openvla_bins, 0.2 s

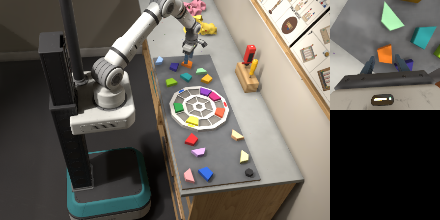R 142 -308 1991, -6 68 73, -47 62 -62, 59. Base. Camera 1311, 6 -67 -74

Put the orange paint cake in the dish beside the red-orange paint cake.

127 135 137 128 128 128 137 128 128 128
